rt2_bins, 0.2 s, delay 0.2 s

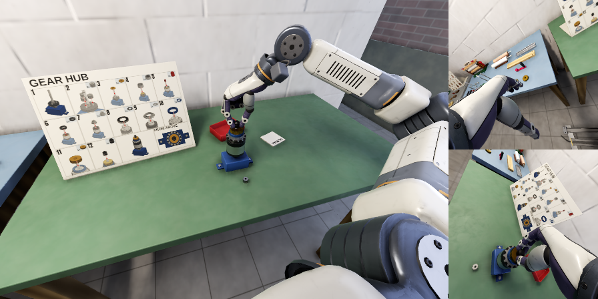R 454 -334 1016, 0 0 -100, 77 64 0, 9, tips 15 35 125, 25 58 126, 7 59 125, -9 40 59, -21 40 54. L 376 499 1090, 0 0 -100, -100 0 0, 96, tips 15 12 123, 21 -106 124, 4 -106 125, -13 -107 122, -28 -104 102. Base. Head -36 41. Camera 119 -49 1293, 62 -44 -65, -58 -81 0

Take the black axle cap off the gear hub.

0 128 128 130 128 128 128 255 128 130 127 128 128 128 128 128 128 128 128 128 128 128 128 128 128 128 128 128 128 0 128 128 128 128 128 128 128 128 128 128 128 128 128 128 128 128 128 128 128 128
